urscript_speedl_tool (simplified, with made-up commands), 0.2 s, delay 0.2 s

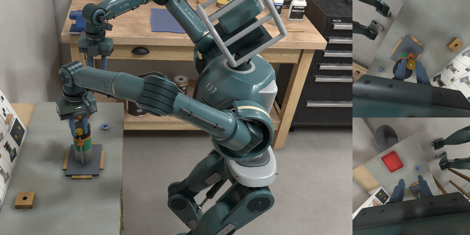R -230 742 1205, 1 100 0, 99 -1 -16, 36. L -248 801 932, 0 100 0, -88 0 -48, 25. Base. Camera 988, 4 61 79, 100 -7 0

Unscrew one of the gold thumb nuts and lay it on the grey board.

right: speedl(in_tool([0.000, 0.000, 0.000, 0.00, 0.00, 0.00]), a=5)
right: rq_move(173)
left: speedl(in_tool([-0.001, -0.005, 0.005, 0.01, 0.00, 2.17]), a=5)
left: rq_move(162)
set_base([0.000, 0.000, 0.00])
